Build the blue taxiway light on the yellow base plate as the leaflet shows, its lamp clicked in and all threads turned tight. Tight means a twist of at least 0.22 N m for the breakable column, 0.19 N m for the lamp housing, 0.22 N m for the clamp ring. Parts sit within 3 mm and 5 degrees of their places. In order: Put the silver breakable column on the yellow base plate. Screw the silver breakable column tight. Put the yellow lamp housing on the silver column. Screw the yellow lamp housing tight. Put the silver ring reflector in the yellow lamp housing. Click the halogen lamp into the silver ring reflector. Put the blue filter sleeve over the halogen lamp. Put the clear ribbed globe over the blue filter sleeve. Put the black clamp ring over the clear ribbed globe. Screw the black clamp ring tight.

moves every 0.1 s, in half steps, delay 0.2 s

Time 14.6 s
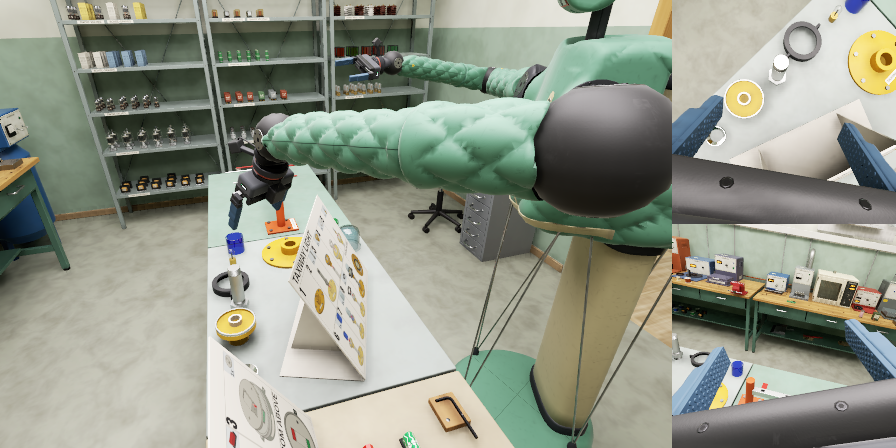C528 R503536625410507457457463582110e670555692 L452593436465588531563498578110e559524330

L454576536500436463500
L456580531497434467500e405500601
L459580527494434470500e409504606
L462576528491434473500
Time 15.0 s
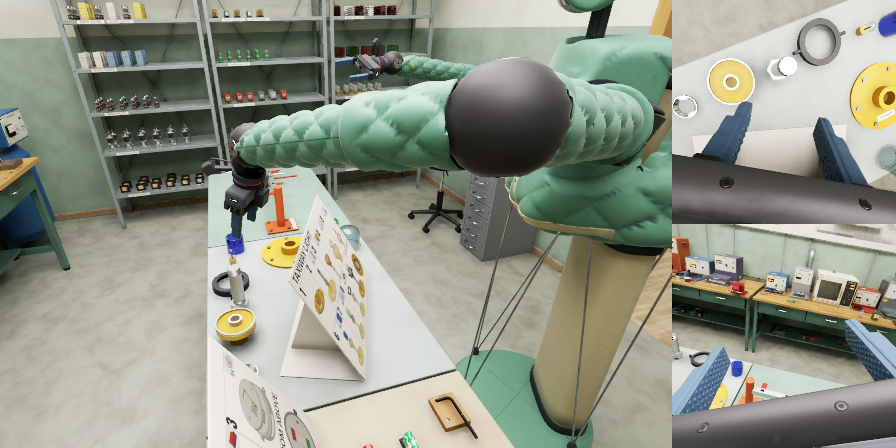C528 R503537626410507457457463582110e670556692 L442605444478595520525486596059e542521345

L465576525490436476500
L472568520490444480500
L481558512490456485500
L491538504492470490500
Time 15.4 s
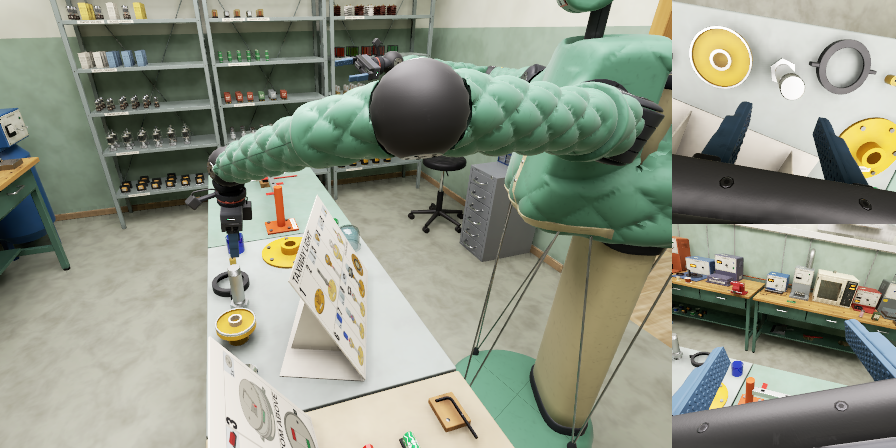C528 R503537626410507457457463582110e670554692 L434623450492599507474492596059e526523365

L497518499496484495500
L501502497
hold
hold
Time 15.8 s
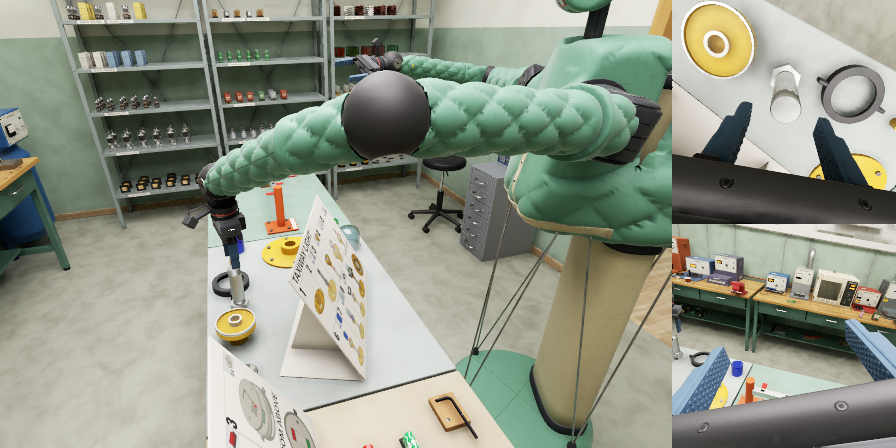C528 R503537626410507456457463582110e670554692 L430633452500600500451500587059e519527375

L502522499
L501546502
L502556499e483532526
L502550499e483532526
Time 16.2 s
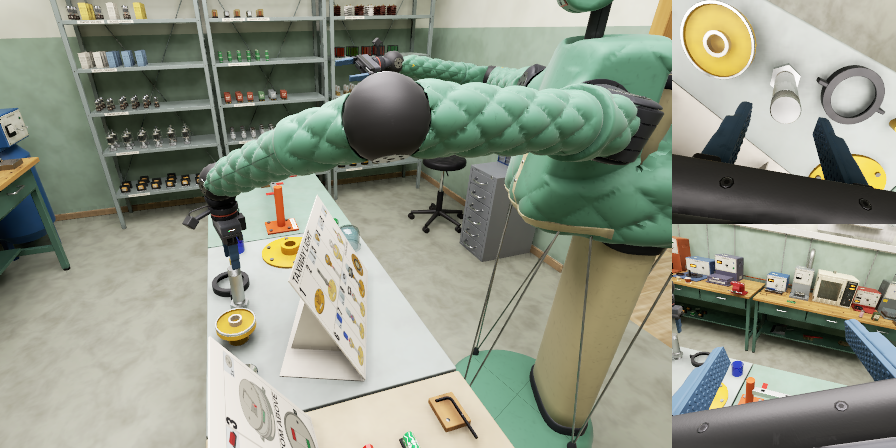C528 R504536626410507457457463582110e670554692 L431634452500600500451500587059e519528376

L503540497e488546513
L503530497e493552505
L502514495e492540507
hold
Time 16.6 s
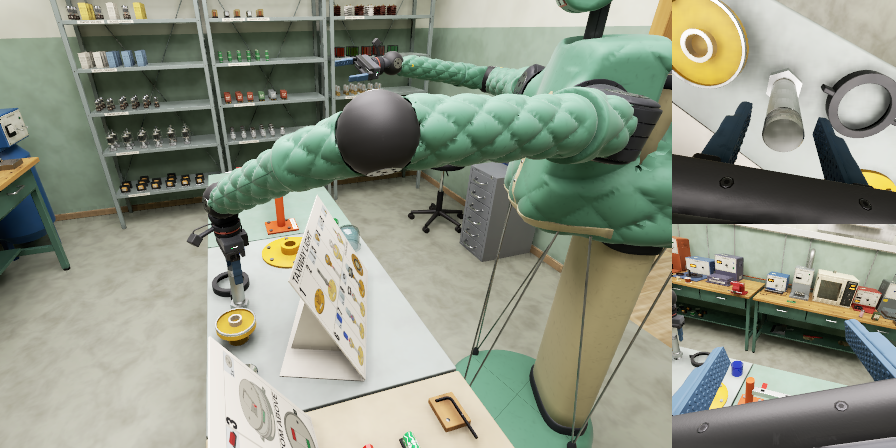C528 R503537626410507457457463582110e670554692 L430646453500600500451500587059e517534378

L502498499
L502500499500500500467
hold
hold
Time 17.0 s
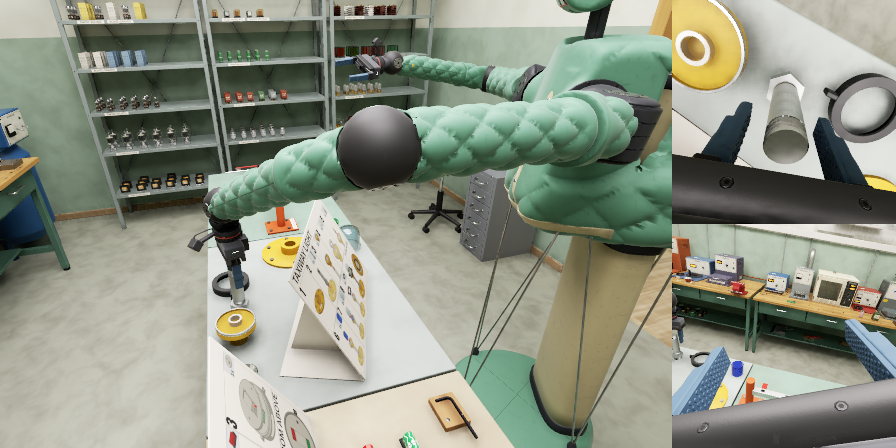C528 R503536625410507457457463582110e670554692 L430648452500600500451500587059e517537377

hold
hold
hold
L504498498500500500492
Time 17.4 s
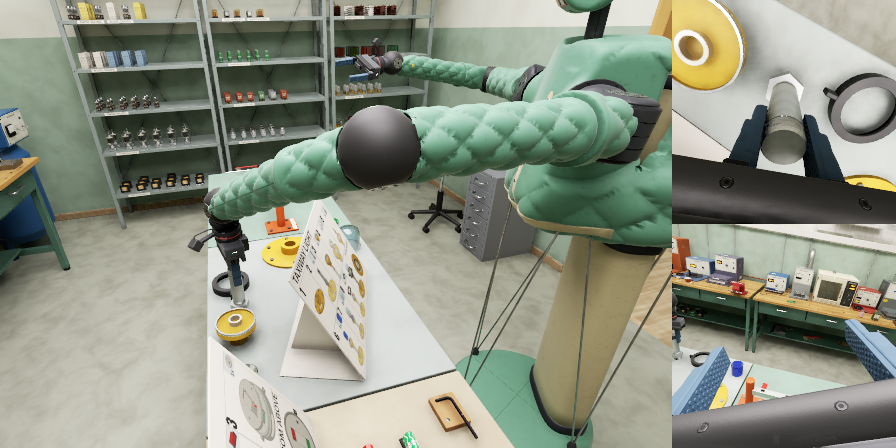C528 R503536626410507457457463582110e670554692 L430648452500600500451500587032e517538377

hold
hold
L501498497
hold
L502492499501498502500
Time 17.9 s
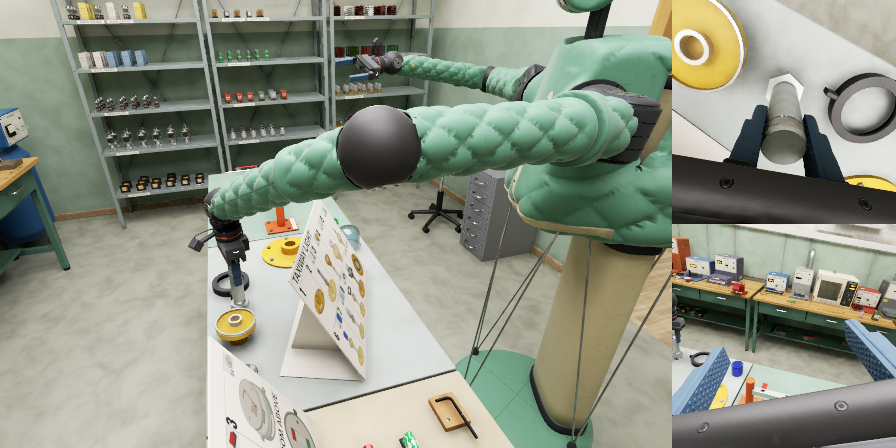C528 R503536626410507457457463582110e670554692 L431648452500600500451500587032e517538377

L505466507501490502500
L509438518500482500500
R509496501 L518430544500476500500
L527438571500470500500
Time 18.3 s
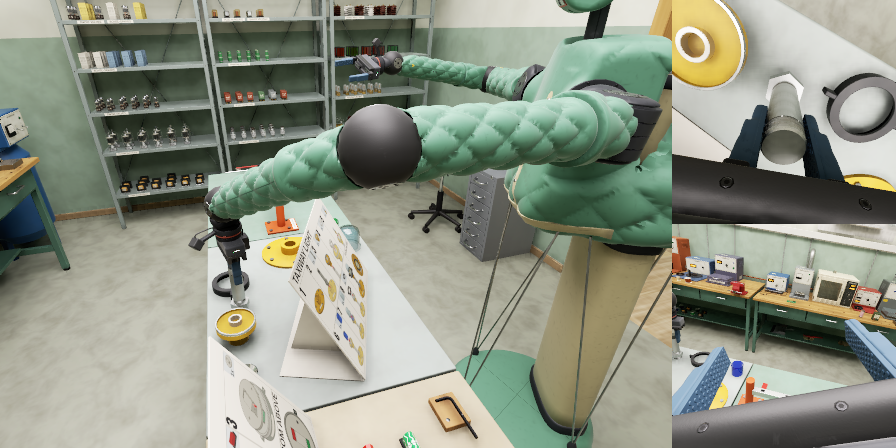C528 R503537626410507457457463582110e670554692 L431646453500600500448500586032e518536376

L531456587500466500500e476476557
L533468592500466500500
L533480592500468500500
L533484592500468500500
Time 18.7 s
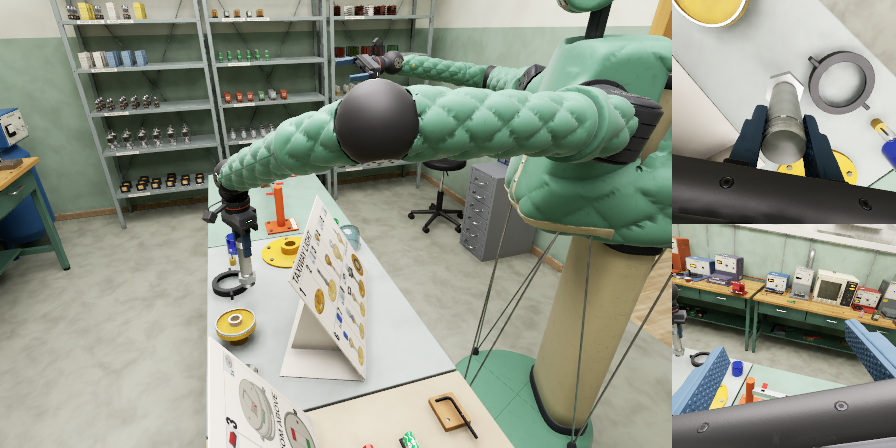C528 R503536626410507457457463582110e671554692 L436633470500600500429500570032e515527384

L536488593502466499500
L536490593502466499500e475494577
L537494595500466500500
L535496596500468500500
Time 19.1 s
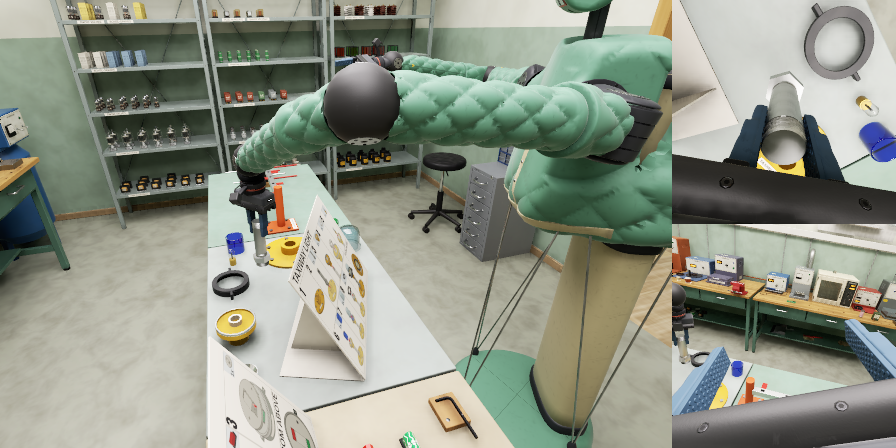C528 R503536626410507456457463582110e670554692 L443631488500600500415500553032e512525393

L534498594500468500500
L534502594500466500500
L533508586500468500500
L532512578502472499500
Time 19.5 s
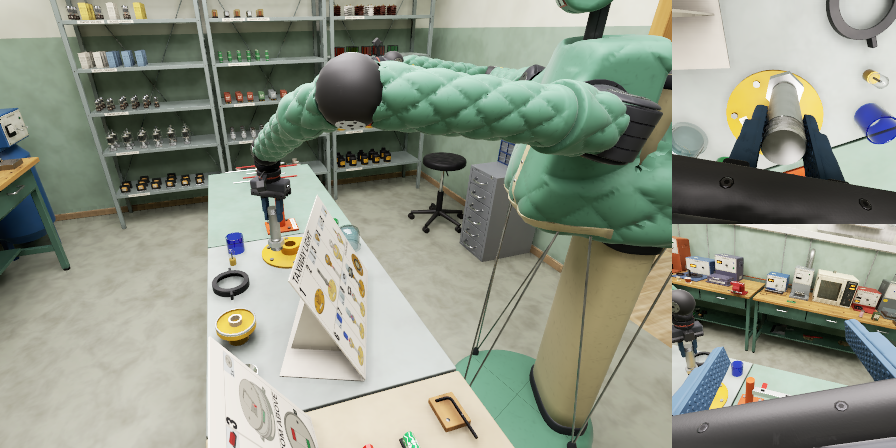C528 R503536626410507457457463582110e670554692 L450631509500600499405500530032e508522409

L523516557503478501500
L514516535501484502500
L508508514500492500500
hold
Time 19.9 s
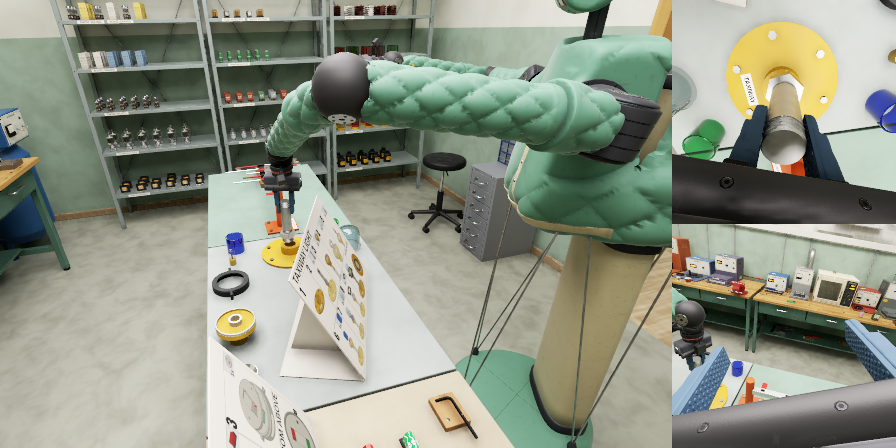C528 R503537626410507456457463582110e670554692 L456635527500600500400500508032e506524423

hold
hold
hold
hold
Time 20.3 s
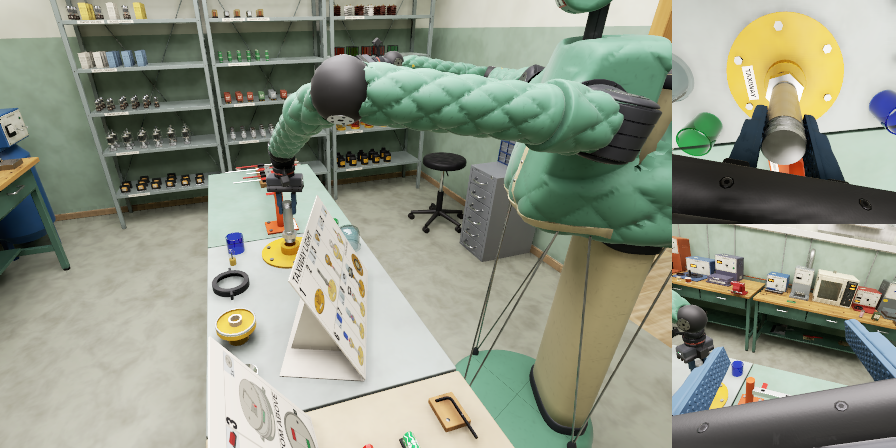C528 R503536626410507456457463582110e670554692 L457636528500600500400500506032e505524424

hold
hold
L501494497
hold
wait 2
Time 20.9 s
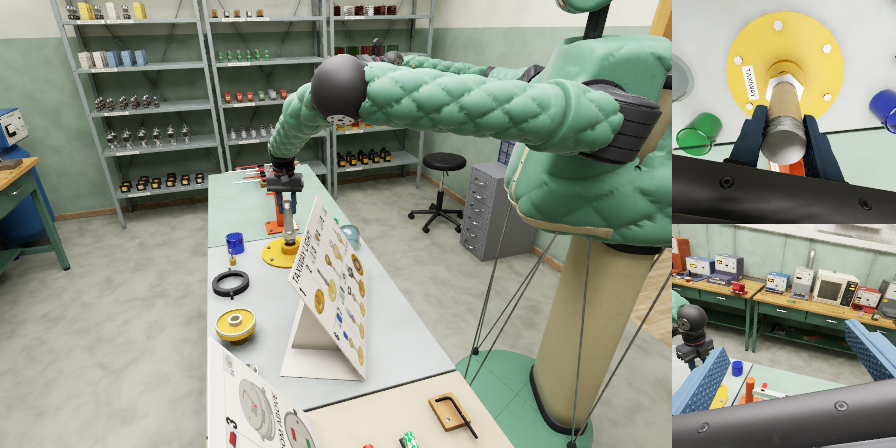C528 R503536626410507456457463582110e670554692 L457635528500600500400500506032e505524424

L501506497e496512521
L501514497
L502516499
L502516499
L501514497
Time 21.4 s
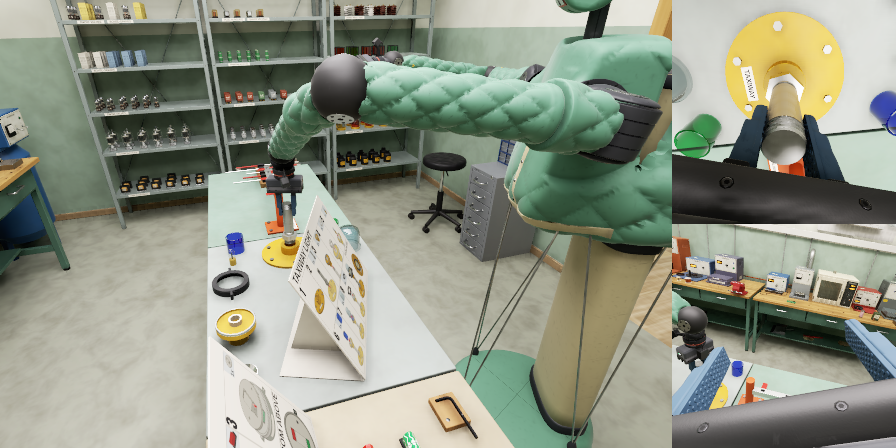C528 R503536626410507456457463582110e670554692 L456637528500600500400500506032e505524425

L503514497
L503508497
hold
hold
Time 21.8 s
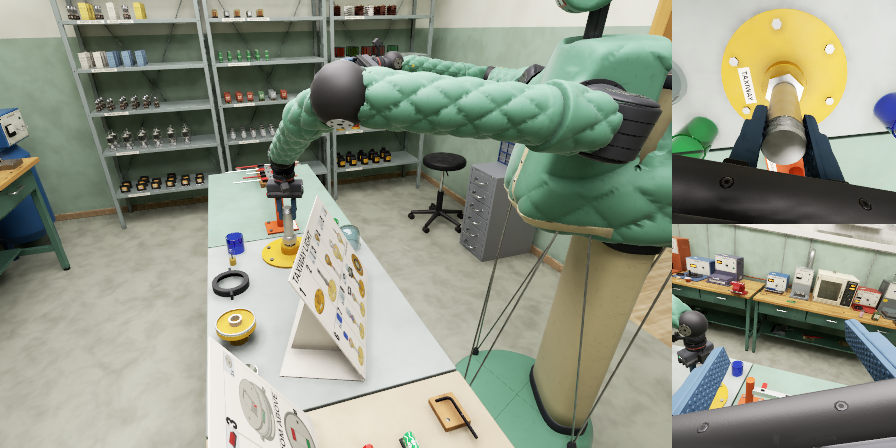C528 R503536626410507456457463582110e670554692 L456641528500600500400500506032e505527426

L502498495498544501500
L502498495498588501500
L502498495500606500500
L502498495500608500500
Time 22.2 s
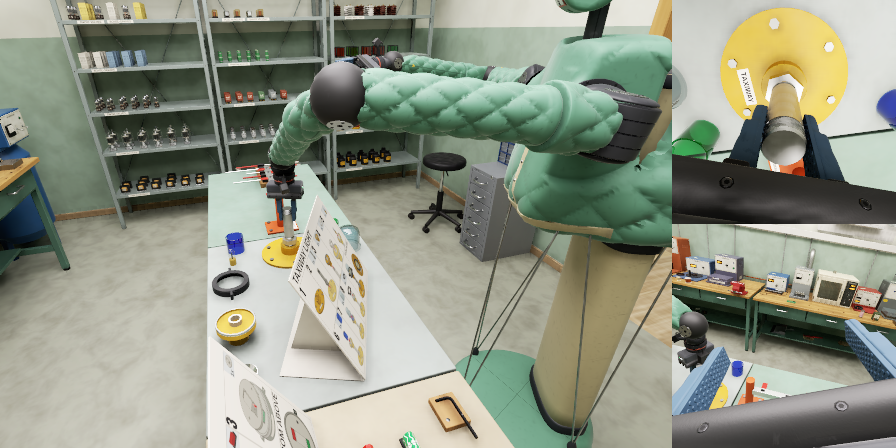C528 R503536626410507456457463582110e671554692 L456641529500600500402500518032e505528425

L503498497500608500500e497526508
L503498497500606500500
L503498497500610500500
L503498497500610500500
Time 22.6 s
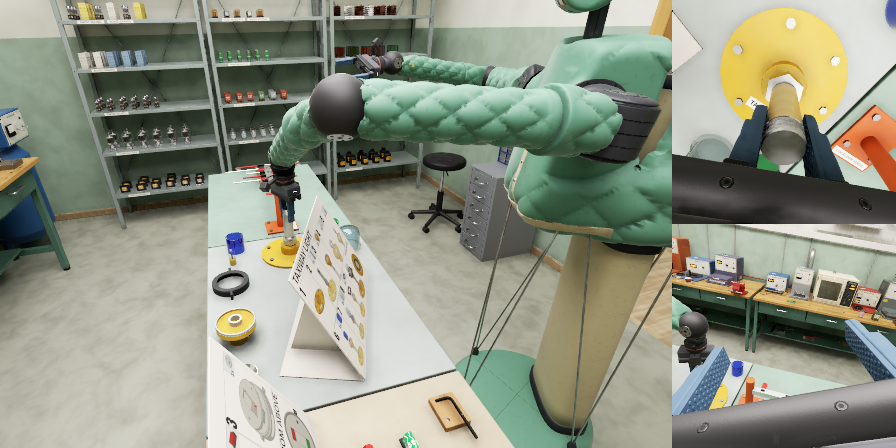C528 R503536626410507456457463582110e671554692 L456642529500600500443500582032e504532423

L503498497500610500500
L503498497500608500500e497522510
L503498497500608500500
L503498497500606500500
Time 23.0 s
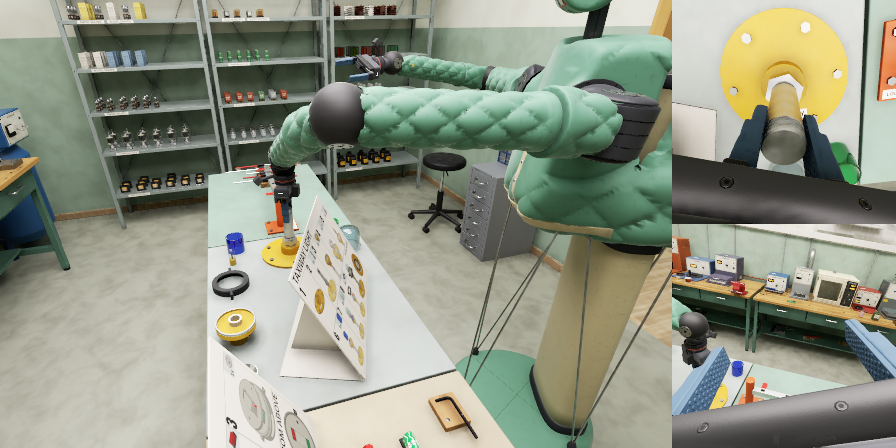C528 R503536626410507456457463582110e670554692 L456642529500600500520500598032e504536421

L503498497500608500500
L503498497500608500500e497524510
L503498497500606500500
L503498497500608500500
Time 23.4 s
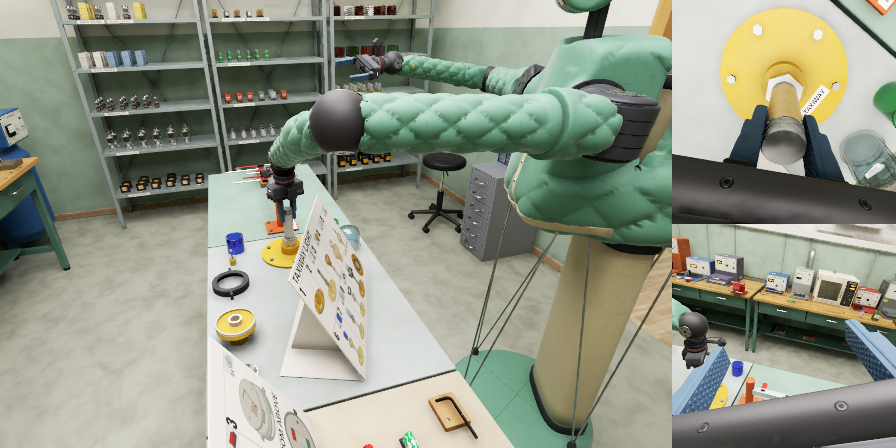C528 R503536626410507456457463582110e670554692 L456642529500600500585500553032e504538420

L503498497500606500500e498518512
L503498497500608500500
L503498497500608500500
L503498497500608500500
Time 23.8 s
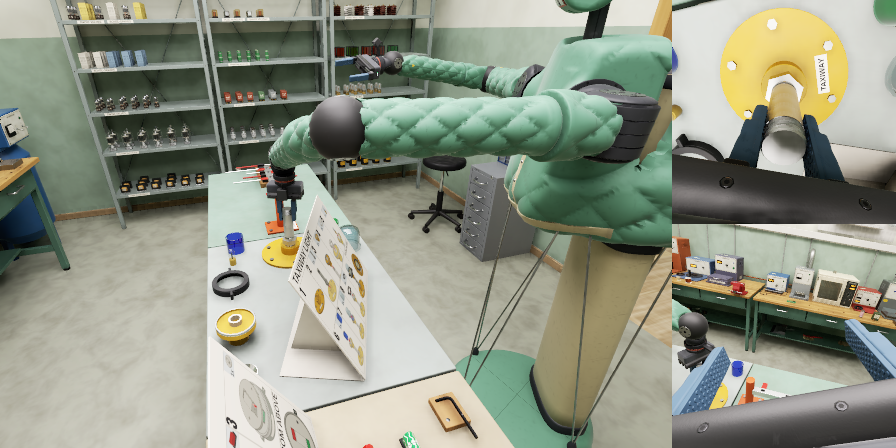C528 R503536626410507456457463582110e670554692 L456642529500600500597500477032e504540420

L503498497500608500500e497516514
L503498497500608500500
L503498497500608500500
L505498496500604500500
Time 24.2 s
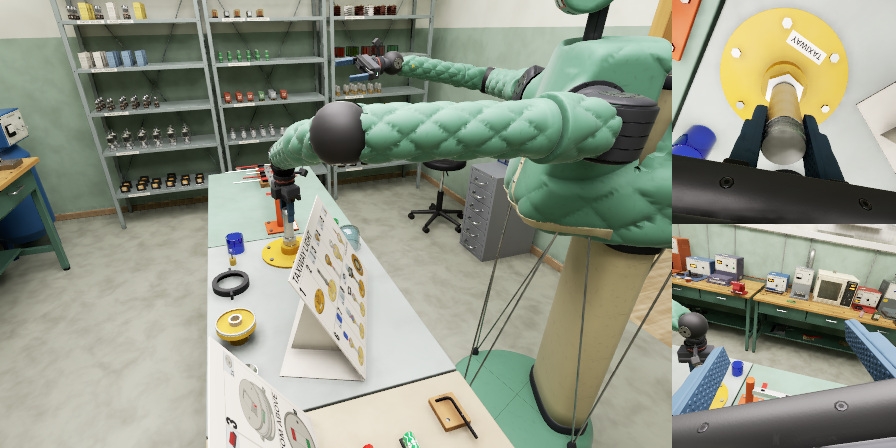C528 R503536626410507456457463582110e671553692 L456642529500600500542500409032e504543418

L505498496500608500500e497518514
L505498496500608500500
L503498497500608500500
L503498497500602500510e497516514
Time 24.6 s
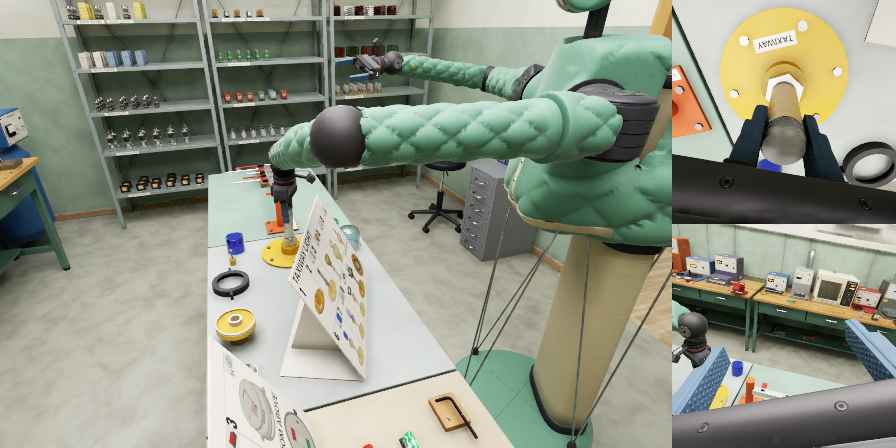C528 R503536626410507456457463582110e671553692 L456642529500600500465500406032e504544418

L503498497500570500509
L503498497500534500500
L503498497500512500500
hold
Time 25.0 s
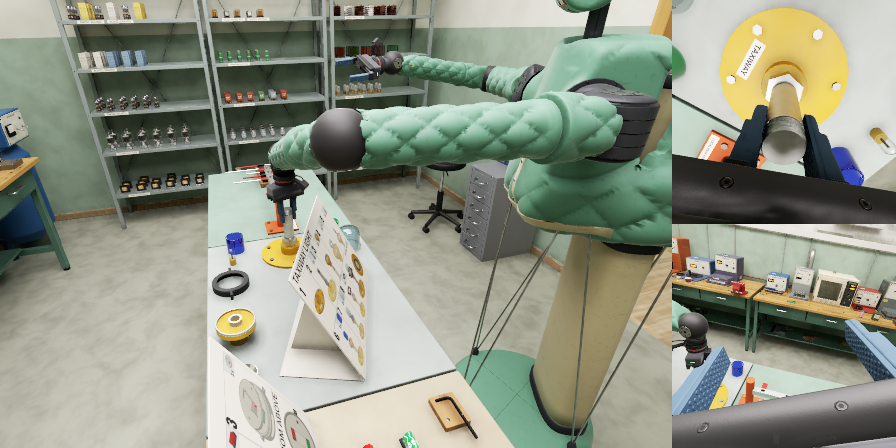C528 R503536626410507456457463582110e671553692 L456642529500600500419500442033e504545418

hold
hold
hold
hold
hold
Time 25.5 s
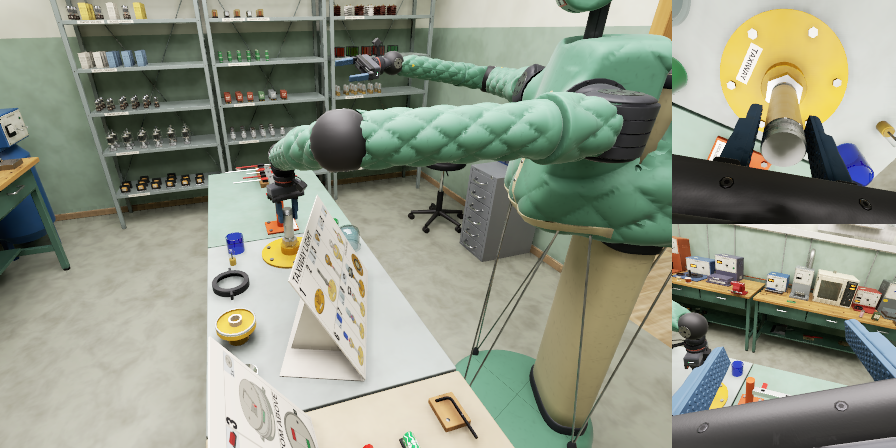C528 R503536626410507456457463582110e670554692 L456642529500600500416500446041e504546417

L503498497500454500500
L503498497500408500500e498504520
L502496499500390500500
L502496499500390500500
L502496499500390500500e498500520
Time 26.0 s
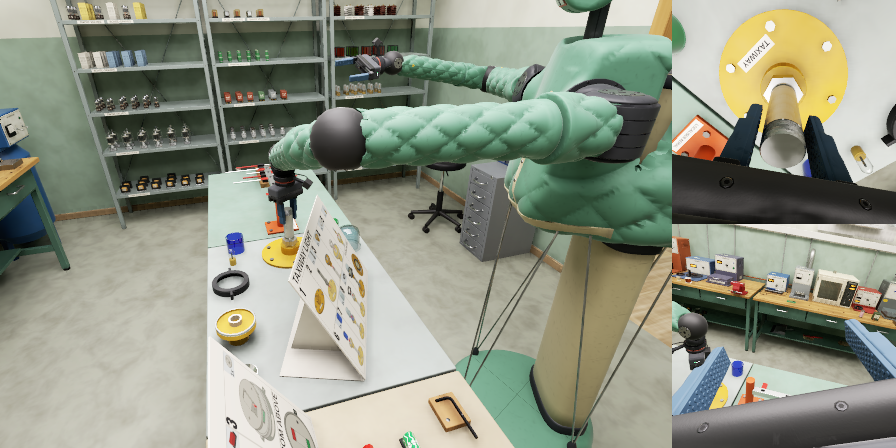C528 R503536626410507456457463582110e670554692 L456642528500600500446500416041e504545418

Re487540499 L501496497500388500500
L501496497500390500500
L501496497500390500500
L503500497500390500500
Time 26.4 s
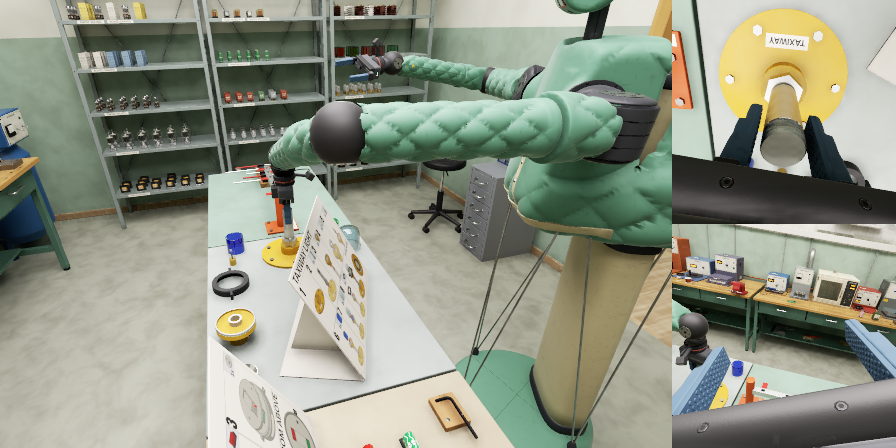C528 R503536626410507456457463582110e670555692 L456642529500600500526500403041e504543419

L501494497501390502500
L501496497501390502500
L502496499500390500500
L502498499500390500500e498502520
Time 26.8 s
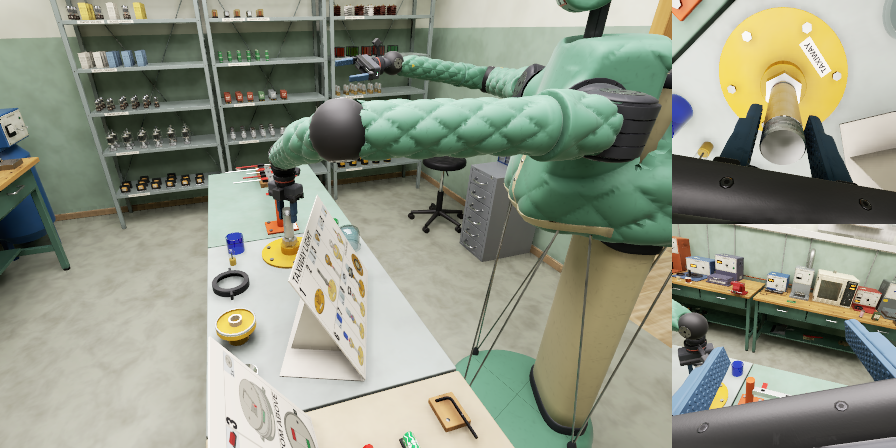C528 R503537626410507456457463582110e670554692 L456642529500600500588500453041e504541419

L501498497500392500500
L500496496500388500500e498498520
L500496496500390500500
L501496497501390502500
